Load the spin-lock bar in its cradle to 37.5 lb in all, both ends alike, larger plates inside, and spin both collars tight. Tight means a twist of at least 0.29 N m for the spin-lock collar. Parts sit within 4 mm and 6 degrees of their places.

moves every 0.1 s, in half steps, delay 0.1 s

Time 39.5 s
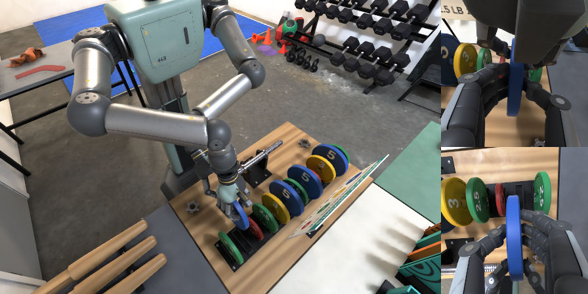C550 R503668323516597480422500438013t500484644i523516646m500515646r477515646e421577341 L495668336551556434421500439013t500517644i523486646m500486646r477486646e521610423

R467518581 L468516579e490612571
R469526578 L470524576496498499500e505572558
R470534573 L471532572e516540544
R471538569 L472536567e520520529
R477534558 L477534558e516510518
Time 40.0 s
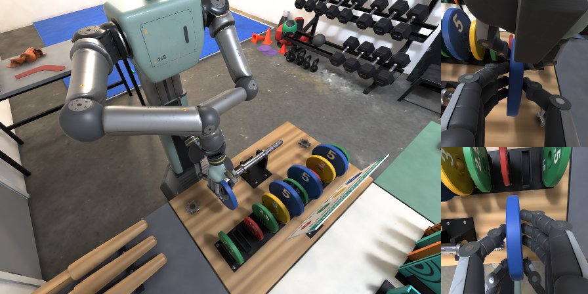C550 R495675344516597480422500438013t500484644i523515646m500515646r477515646e417582340 L486675356551555434421500438013t500517644i523486646m500486646r477486646e519637441

R484524543 L484524543
R492510527 L492510527
R496500515
R498494506
hold
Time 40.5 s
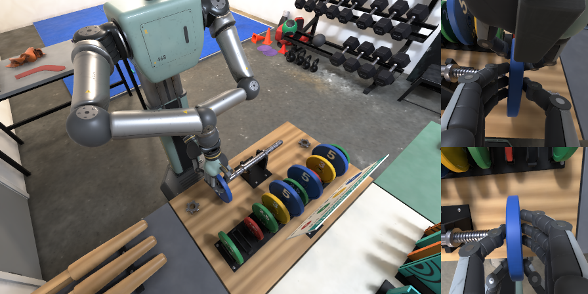C550 R491682353515597480422500438013t500484644i523515646m500515646r477515646e417586340 L483682366551555434421500438013t500517644i523486646m500486646r477486646e521639445

L499492504
R499494507 L501494506
R504496508 L504496508
R505496509501500498500 L507498508
R507496511 L508498509500500497500
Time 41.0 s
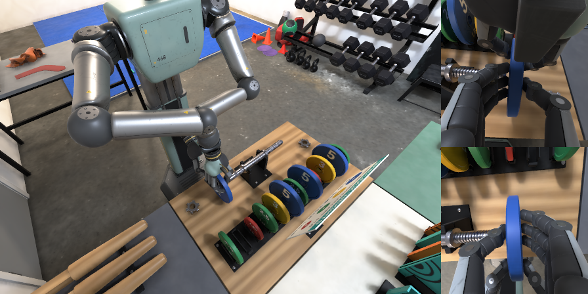C550 R492683353515597480422500438013t500484644i523515646m500515646r477515646e418586340 L483683366551555434421500438013t500517644i523486646m500486646r477486646e521639445

R507496511 L507496511
R506494512 L507494511
R506492512498500499500 L507492511
R507492511 L507492511
R507492511 L507492511
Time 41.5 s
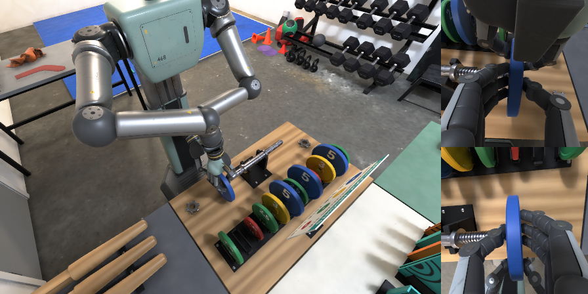C550 R494683355516597480421500438013t500484644i523515646m500515646r477515646e420587341 L485683367552555435421501438013t500517644i523486646m500486646r477486646e523639447

R507490511 L507492511
R504492511 L505492509
R501492508 L502492507
hold
hold
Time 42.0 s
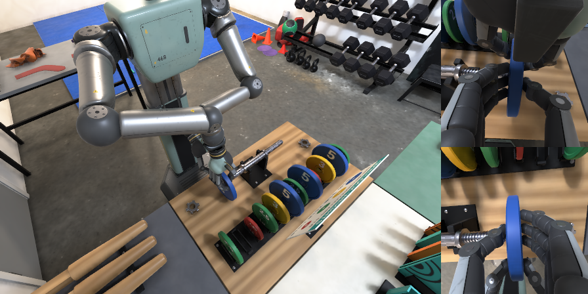C550 R495683356516597480421500438013t500484644i523515646m500515646r477515646e422587342 L487683369552555435421501438013t500517644i523486646m500486646r477486646e525639448

R506492512 L507492511
R517492521 L518492519
R531492532 L532492530
R543492539 L545492540
R551492545 L549492544
